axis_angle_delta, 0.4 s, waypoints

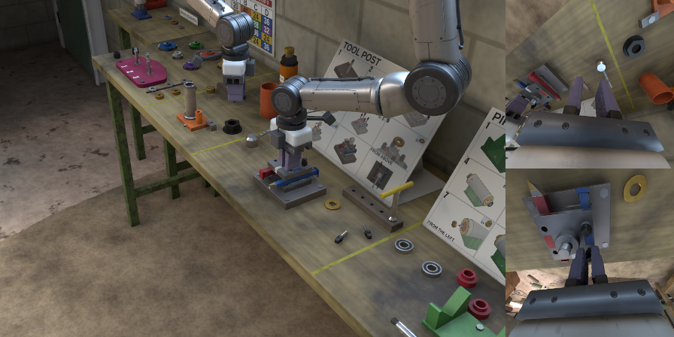R -13 -29 102, 0 1 -100, 0 -100 -1, 9. L 0 220 179, 0 -1 -100, 68 73 -1, 24. Base. Camera -717 -904 818, 47 69 -55, 82 -57 -1

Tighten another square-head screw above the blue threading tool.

right position: -0.1 -0.1 0.0; rotation: -0.02 0.02 -1.00 17.0; gripper: 0.7
left position: 0.0 0.0 0.0
base: 0.0 0.0 0.0
